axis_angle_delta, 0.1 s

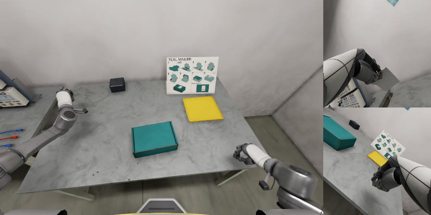R 362 -380 135, 20 6 -98, 94 26 21, 0, tips 18 47 133, 26 57 136, 7 55 134, -11 45 65. L 725 579 213, 72 39 -57, -51 -26 -82, 0, tips 18 -45 134, 24 -58 135, 7 -57 136, -11 -53 130. Base. Head 0 49. Camera 128 1 778, 66 0 -76, 0 -100 0

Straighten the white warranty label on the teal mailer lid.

right position: 0.1 -0.1 0.0; thumb: 0.1 0.1 0.0; index: -0.1 -0.2 -0.1; middle: 0.0 0.0 0.0; ring: 0.0 0.0 -0.1
left position: 0.1 -0.1 0.0; rotation: 0.57 0.74 0.35 0.1; thumb: -0.4 -0.8 -0.3; index: 0.0 0.5 -0.1; middle: -0.1 0.5 -0.2
base: -2.3 -1.2 4.2
head: 0.1 0.0
